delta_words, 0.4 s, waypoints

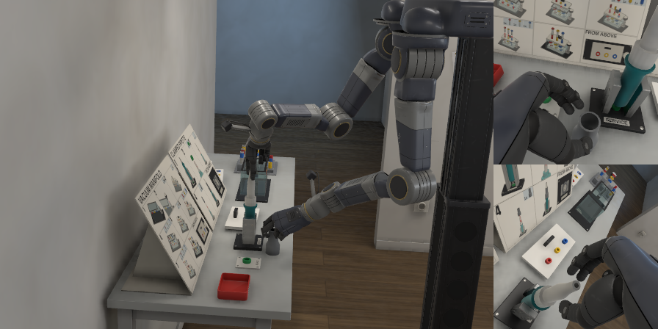R 36 595 1916, 0 100 0, -7 0 100, 34, tips 15 22 124, 24 71 126, 6 71 125, -10 40 66, -22 39 60. L 114 752 1834, -23 76 61, 93 0 36, 38, tips 15 -21 124, 24 -74 126, 6 -75 125, -10 -42 56, -22 -41 51. Base. Camera 831, 1 28 96, 100 -3 0

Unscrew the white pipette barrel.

R down 30 cw 14t500500500i500500500m500500500r500500500l500500500 L left 2 up 45 near 41 tipnear 1 ccw 6 tipright 1 open 11t500507500i500495500m500497500r500502508l500501506 B500500500
